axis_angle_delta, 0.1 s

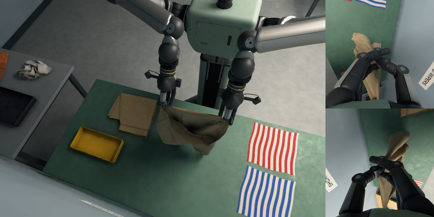R 521 -120 495, 42 0 -91, -91 -1 -42, 0, tips 0 2 141, 23 -13 140, 0 17 148, -23 5 145. L 516 134 493, 41 0 -91, 91 1 41, 0, tips 0 -1 140, 23 14 139, 0 -14 150, -23 -6 144. Base. Camera 911 98 1280, -41 -25 -88, -35 93 -10

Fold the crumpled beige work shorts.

right position: 0.1 -0.2 1.9; rotation: -0.60 0.18 -0.78 0.2; gripper: 0.1; thumb: 0.0 1.7 -1.1; index: 0.0 0.1 0.0; middle: 0.0 -2.2 -0.9; ring: 0.0 -0.9 -0.4
left position: 0.1 0.1 2.0; rotation: 0.88 -0.08 -0.47 0.2; thumb: 0.0 -1.5 -1.0; index: 0.0 0.0 0.0; middle: 0.0 2.6 -1.2; ring: 0.0 0.6 -0.2
base: 0.0 0.0 0.0
